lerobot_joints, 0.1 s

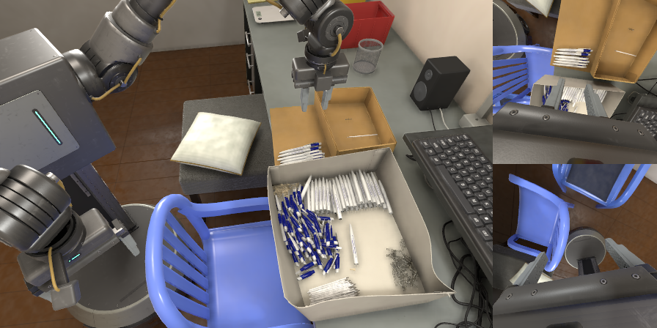R joints 144 -10 -132 100 -28 44 -155, 457 18 203, 0 0 -100, 0 -100 0, 110. L joints -21 136 4 93 -64 38 76, 441 580 222, -1 6 -100, 61 79 4, 38. Torso joints 573. Camera 760 101 687, -49 40 -78, 67 74 -4
{"right_j1.pos": 143.8, "right_j2.pos": -9.9, "right_j3.pos": -132.4, "right_j4.pos": 100.3, "right_j5.pos": -28.4, "right_j6.pos": 43.8, "right_j7.pos": -155.4, "right_grip.pos": 100, "left_j1.pos": -21.5, "left_j2.pos": 136.4, "left_j3.pos": 3.6, "left_j4.pos": 93.3, "left_j5.pos": -63.8, "left_j6.pos": 38.2, "left_j7.pos": 75.7, "left_grip.pos": 35, "t1.pos": 572.9}

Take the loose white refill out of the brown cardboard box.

{"right_j1.pos": 143.8, "right_j2.pos": -9.9, "right_j3.pos": -132.4, "right_j4.pos": 100.3, "right_j5.pos": -28.4, "right_j6.pos": 43.8, "right_j7.pos": -155.4, "right_grip.pos": 100, "left_j1.pos": -24.1, "left_j2.pos": 136.3, "left_j3.pos": 0.3, "left_j4.pos": 89.4, "left_j5.pos": -60.5, "left_j6.pos": 37.7, "left_j7.pos": 63.0, "left_grip.pos": 35, "t1.pos": 572.9}
